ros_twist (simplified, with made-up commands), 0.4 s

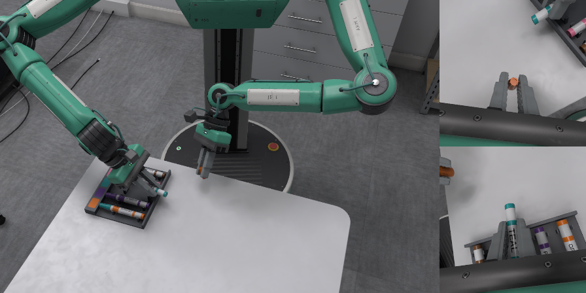R 523 -218 55, 18 60 -78, 89 -43 -13, 13. L 488 -89 79, 59 -27 -76, -76 -49 -42, 14. Base. Camera 1247 -63 1026, -67 2 -74, 2 100 0

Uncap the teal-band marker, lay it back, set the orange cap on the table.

right_twist: {linear: {x: -0.033, y: -0.076, z: -0.063}, angular: {x: -0.02, y: -0.27, z: 0.25}}
right_gripper: {position: 0.000}
left_twist: {linear: {x: 0.013, y: 0.009, z: -0.078}, angular: {x: -0.75, y: 0.45, z: 0.70}}
left_gripper: {position: 0.000}
cmd_vel: {linear: {x: 0.000, y: 0.000}, angular: {z: 0.000}}
